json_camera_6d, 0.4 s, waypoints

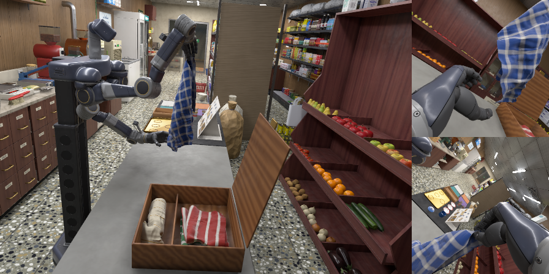R -85 -385 1359, 15 66 73, -19 -71 68, 0, tips 15 37 125, 21 49 125, 4 47 126, -12 47 122, -27 51 109. L -218 24 1562, 57 40 -72, -81 41 -41, 70, tips 14 -4 124, 21 -89 126, 4 -89 126, -12 -90 122, -28 -91 108. Base. Camera 745, 8 -94 -33
{"right": {"position": [-0.085, -0.385, 1.359], "rotation": [-0.970, 0.241, -0.015, -0.187, -0.710, 0.678], "gripper": 0.000, "thumb": [0.015, 0.037, 0.125], "index": [0.021, 0.049, 0.125], "middle": [0.004, 0.047, 0.126], "ring": [-0.012, 0.047, 0.122], "little": [-0.027, 0.051, 0.109]}, "left": {"position": [-0.218, 0.024, 1.562], "rotation": [-0.129, -0.819, -0.559, -0.812, 0.411, -0.414], "gripper": 0.070, "thumb": [0.014, -0.004, 0.124], "index": [0.021, -0.089, 0.126], "middle": [0.004, -0.089, 0.126], "ring": [-0.012, -0.090, 0.122], "little": [-0.028, -0.091, 0.108]}, "base": [0.000, 0.000, 0.000]}

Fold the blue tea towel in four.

{"right": {"position": [-0.085, -0.385, 1.359], "rotation": [-0.970, 0.242, -0.015, -0.187, -0.710, 0.679], "gripper": 0.000, "thumb": [0.017, 0.059, 0.116], "index": [0.020, 0.037, 0.121], "middle": [0.005, 0.041, 0.123], "ring": [-0.012, 0.048, 0.122], "little": [-0.027, 0.052, 0.109]}, "left": {"position": [-0.211, 0.033, 1.525], "rotation": [-0.188, -0.767, -0.613, -0.755, 0.513, -0.409], "gripper": 0.070, "thumb": [0.015, -0.004, 0.124], "index": [0.021, -0.089, 0.126], "middle": [0.004, -0.089, 0.126], "ring": [-0.012, -0.090, 0.122], "little": [-0.028, -0.091, 0.108]}, "base": [0.000, 0.000, 0.000]}
